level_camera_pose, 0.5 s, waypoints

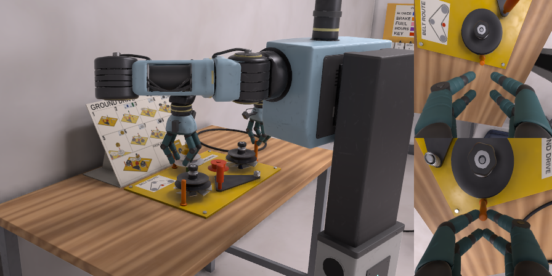R 211 508 1589, 1 100 1, -62 0 78, 9, tips 19 -12 131, 19 13 131, -19 6 128, -19 -7 128. L -65 441 1195, 0 100 0, 93 0 -37, 24, tips 18 20 131, 19 -20 131, -19 -20 131, -19 20 131. Base. Camera 608, 1 30 95, 100 -2 0
R553627647501600501438500578009t500500500i500500500m500500500r500500500 L484610549500600500593500463024t500500500i500500500m500500500r500500500 B500500500

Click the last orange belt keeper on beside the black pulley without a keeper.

R553629648501600501438500578000t500508497i500488495m500496498r500505498 L484610549500600500593500464025t500501501
